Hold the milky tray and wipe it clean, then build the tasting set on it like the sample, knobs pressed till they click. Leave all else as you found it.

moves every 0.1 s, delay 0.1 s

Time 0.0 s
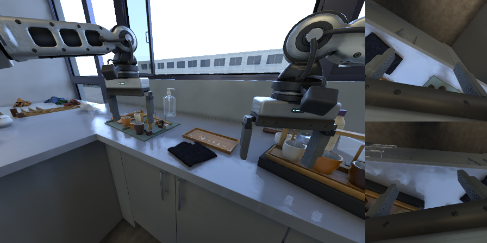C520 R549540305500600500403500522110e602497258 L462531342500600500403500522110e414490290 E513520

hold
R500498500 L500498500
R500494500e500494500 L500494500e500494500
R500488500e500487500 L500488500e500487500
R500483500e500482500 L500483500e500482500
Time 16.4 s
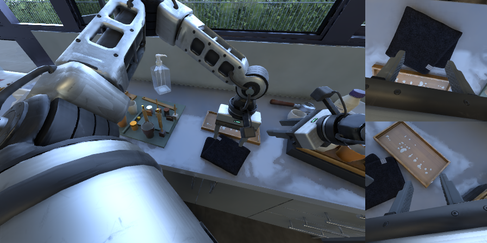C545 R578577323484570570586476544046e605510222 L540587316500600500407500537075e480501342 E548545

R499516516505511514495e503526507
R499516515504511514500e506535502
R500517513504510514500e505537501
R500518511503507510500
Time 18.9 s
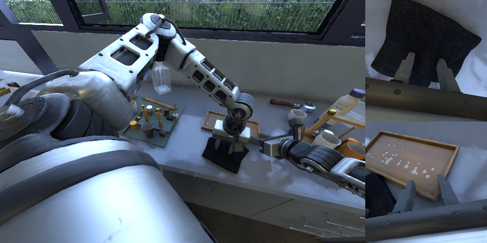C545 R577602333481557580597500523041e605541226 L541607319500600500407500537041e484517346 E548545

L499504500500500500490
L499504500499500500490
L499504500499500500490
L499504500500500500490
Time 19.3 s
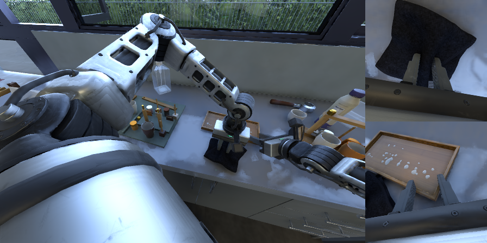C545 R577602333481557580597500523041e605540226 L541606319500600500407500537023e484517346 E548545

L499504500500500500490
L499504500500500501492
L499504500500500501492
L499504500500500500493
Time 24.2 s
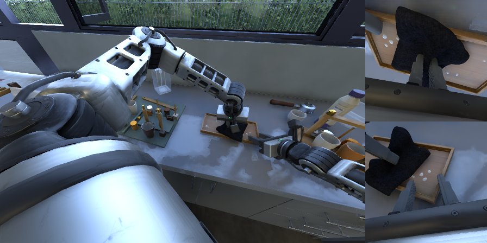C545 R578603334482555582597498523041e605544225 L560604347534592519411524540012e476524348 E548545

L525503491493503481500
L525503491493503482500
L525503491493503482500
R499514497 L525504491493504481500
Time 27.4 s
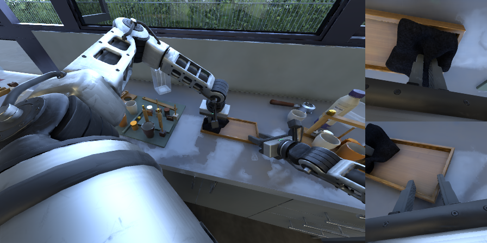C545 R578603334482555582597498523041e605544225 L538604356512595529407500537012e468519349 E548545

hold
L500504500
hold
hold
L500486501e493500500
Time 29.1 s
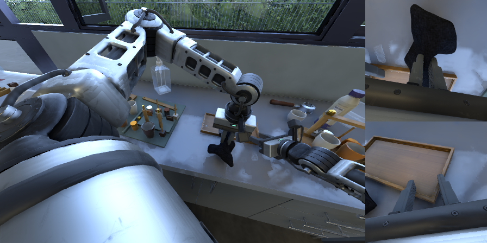C545 R578603334482555582597498523041e605544225 L540597317501600502407500537012e480518347 E548545

L502526502
L502514503
L501506502
hold
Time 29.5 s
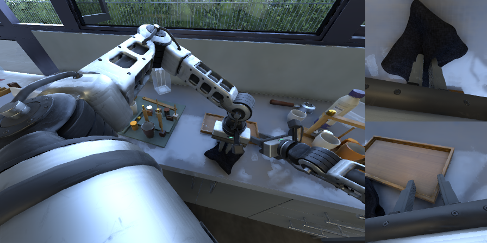C545 R578603334482555582597498523041e605544225 L541605317501600500407501537012e481522347 E548545

hold
hold
L497489494
L495474489
L497460495503499500500e495476497
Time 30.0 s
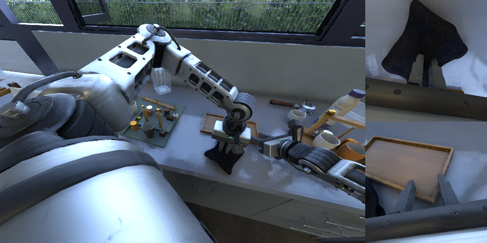C545 R578603334482555582597498523041e605544225 L540602315501600500407501537012e480519347 E548545

L500454506506499499500e492472496
L501460523508498498500
L501472539508497498500
L501487550509497498500
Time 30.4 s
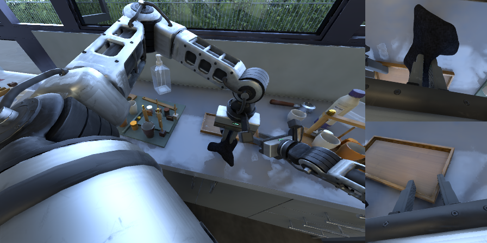C545 R578602334482555582597498523041e605544225 L539584321504599510406500535012e474510347 E548545

L500499554509497498500
L500511552509497497500
L500522546509498497500
L500535532508498498500e500513503
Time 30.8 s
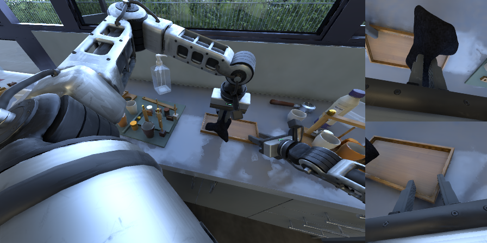C545 R578602334482555582597498523041e605544225 L539585343507597522405500531012e467513348 E548545

L500543517506498498500e508513502
L501540506e509514502
L501531501
L501518500
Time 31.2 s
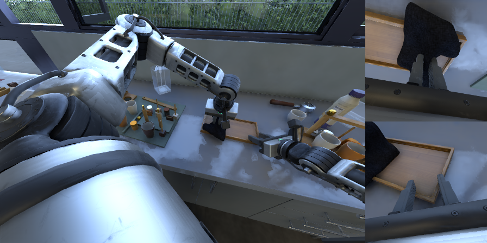C545 R578602334482555582597498523041e605544225 L539601349509595529404500529012e470519349 E548545

hold
hold
hold
hold
L495502502
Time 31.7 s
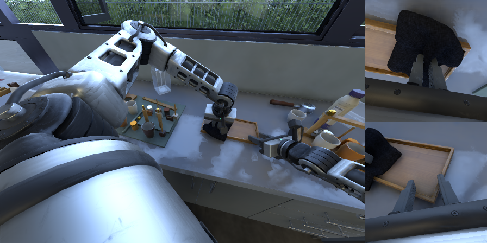C545 R578603334482555582597498523041e605544225 L539603349510595530404501530012e471520349 E548545

L487503505
L481503507
L478503508
L487504505
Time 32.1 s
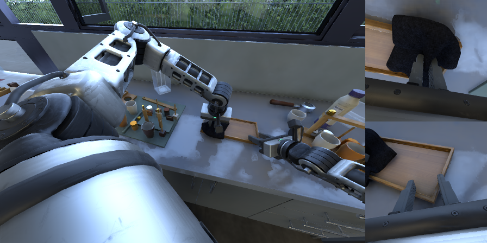C545 R578603334482555582597498523041e605544225 L533603351510595529404501530012e463521349 E548545

L504504500
L515505497
L520504495
L517503495
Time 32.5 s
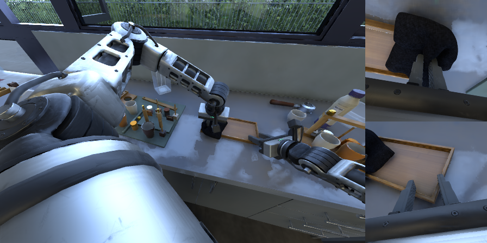C545 R578603334482555582597498523041e605544225 L536604351509595530404500529012e468521349 E548545

hold
hold
L502503500
hold
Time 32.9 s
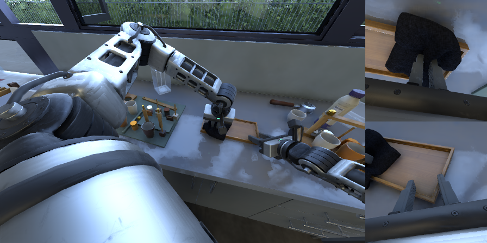C545 R578603334482555582597498523041e605544225 L538604350509595530404500529012e470521349 E548545

L501493501
L501479501
L502467498498500501500
L501459494495500502500
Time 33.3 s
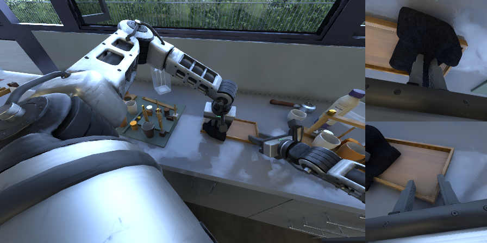C545 R578602334482555582597498523041e605544225 L539598349510595529404501530012e468517348 E548545

L501462483493499503500
L502475468492499503500
L503490457491500503500
L503502452490500504500e517495498
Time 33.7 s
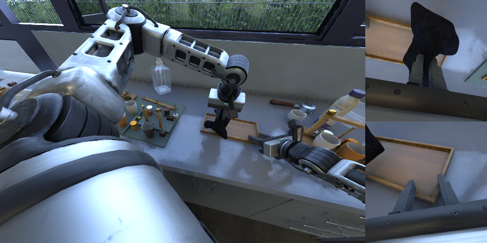C545 R578602334482555582597498523041e605544225 L539584339506598519404501529012e469513347 E548545

L502514453490500504500e522500498
L503523457490500503500
L503532469491500502500
L503539485494500502500
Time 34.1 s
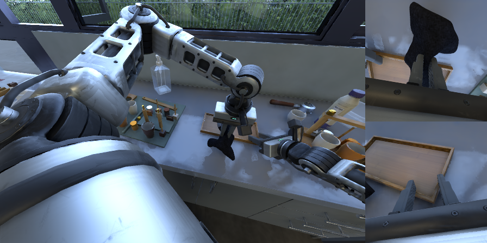C545 R578603334482555582597498523041e605544225 L540591319501600505405500530012e478516347 E548545

L502537497496499501500
L502529502
L501518503
L501508502
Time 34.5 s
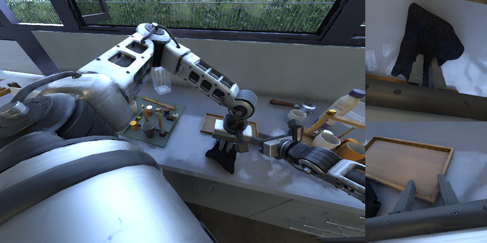C545 R578603334482555582597498523041e605544225 L540605317500600500404500529012e481522347 E548545

hold
L500504502
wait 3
L501501501
hold
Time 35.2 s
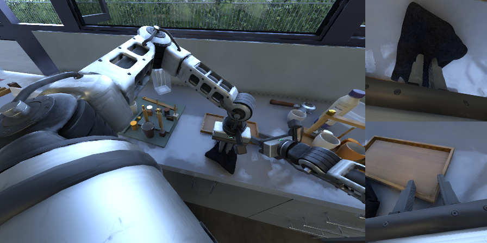C545 R578603334482555582597498523041e605544225 L541605317501600500404501529012e481522348 E548545

hold
L501502502500500500500
L501501501
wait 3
L501501501500500500540
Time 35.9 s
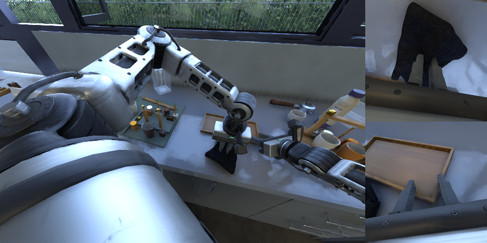C545 R578603334482555582597498523041e605544225 L541605317501600500404501529012e481522347 E548545

L501501501500500500540
L501501501500500500534
L500501501
hold
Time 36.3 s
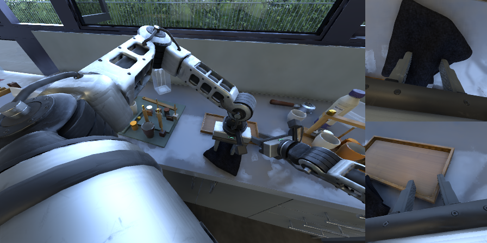C545 R578603334482555582597498523041e605544225 L541605317501600500404501530060e481522347 E548545

R499509496 L500494502499500501500
R499501496 L500485502
R499489498 L501475502
R498476499 L500467500
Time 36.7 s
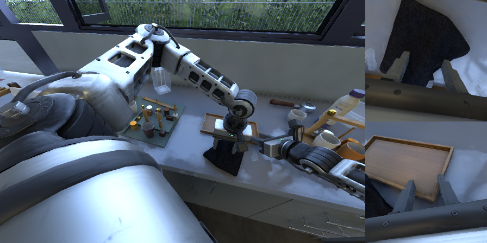C545 R578602333482557580597499523041e605540225 L540600317500600499404500529060e479519347 E548545

R504470490 L499466500
R513472474e513470476 L500471500
R520476463e514469465 L501481500e498494499
R522479459e512469461 Le500494499
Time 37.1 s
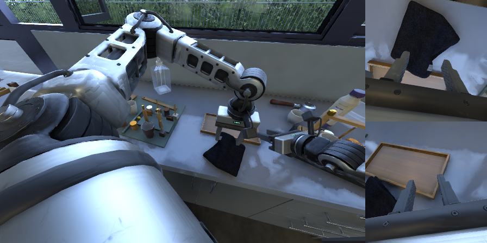C545 R582589325482557580597499523041e610528215 L540586317500600500404500530060e476514347 E548545

R522482459 L499500500
R522484460e505476460
R518486466e504491461
R513490473e503504466
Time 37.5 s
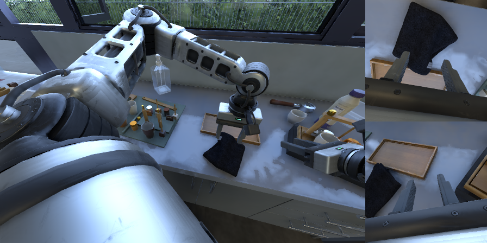C545 R592581308482557580597500522041e613519197 L540586317500600499404500529060e476513346 E548545

R508494484e502507477
Re501503490
R500500499
hold
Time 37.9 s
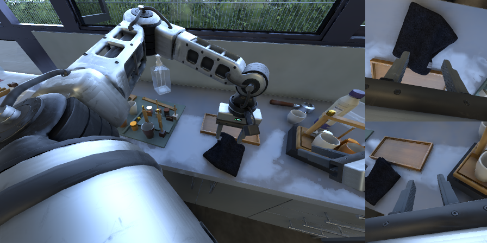C545 R594580302481557580597500523041e614521191 L540586317500600500404500530060e476514347 E548545

R500500500
hold
hold
L500499499
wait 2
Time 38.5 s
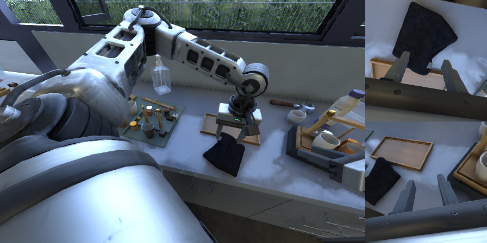C545 R594580302481558580597500523041e614521191 L540586317500600499404500530060e476514346 E548545

L498500501501499500500
L488497506501492500500
L477493511500485501497
L472492513500482501500
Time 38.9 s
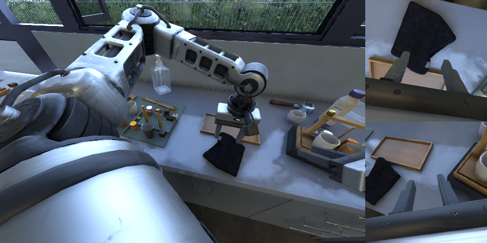C545 R594580302481557580597500523041e613521192 L536585318500600500402500522060e470513347 E548545

L472493512500482501500
L472492513500482501500
L471492513500482501500
L471492513501482501500
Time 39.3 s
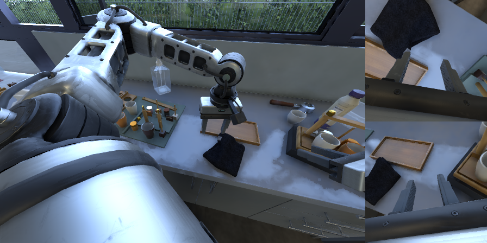C545 R594580302481557580597500523041e613521192 L524581324499600500400499494057e455514347 E548545

L472492513501482501497
L472492513500482501500
L471493513500482501500
L472492513501482501500
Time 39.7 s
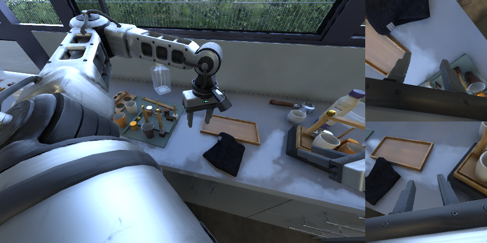C545 R594580302481557580597500523041e614521191 L511578330498600500406498467054e440518344 E548545

L472492513501482501497
L471492513501482501500
L471493513501482501500
L471494513501482501500
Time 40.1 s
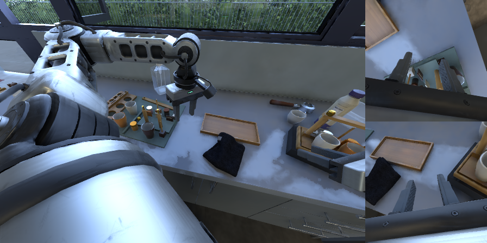C545 R594580302481557580597500523041e614521191 L499574335497600501419498442051e427523338 E548545

L471495513501482501500
L471495513501482501500
L471495513501482501496
L471496514501482501500e483517484
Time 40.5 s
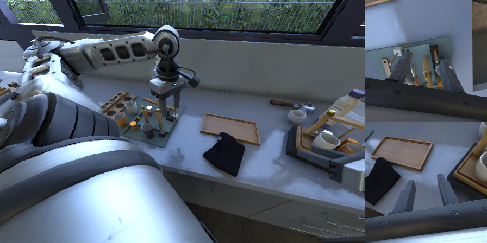C545 R594580302481557580597500523041e614521191 L486572341496600501438498422050e416530331 E548545

L471498514501482501500e484519484
L471499513501482501500e485518484
L471500513501482501500
L470502513501482501500
